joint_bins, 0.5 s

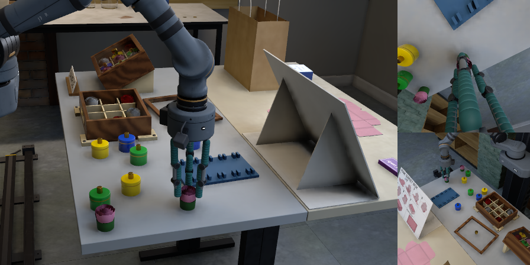R joints 68 -49 51 90 -12 45 -134, 515 -287 852, 1 0 -100, 97 23 1, 38. Torso joints 775. Base. Camera 231 -1197 1435, 28 86 -42, 96 -29 5

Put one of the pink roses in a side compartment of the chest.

123 133 101 130 120 158 119 71 128 128 128 128
